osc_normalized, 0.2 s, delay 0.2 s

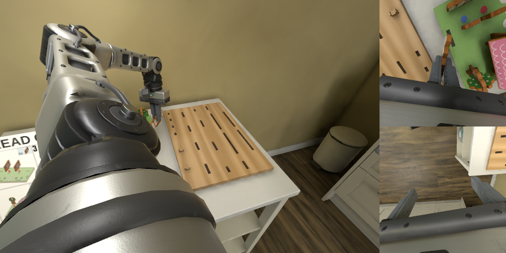R 401 46 347, 0 0 -100, 0 100 0, 110. L 205 655 102, -7 -15 -99, -69 72 -6, 7. Base. Head 64 39. Camera 77 77 519, 34 70 -63, 90 -44 0

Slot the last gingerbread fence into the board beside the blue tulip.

[0.000, 0.000, 0.000, 0.000, 0.000, 0.000, -1.00, -0.047, -0.028, -0.002, -0.028, 0.027, 0.223, 1.00, 0.000, 0.000, 0.000, 0.000, 0.000]
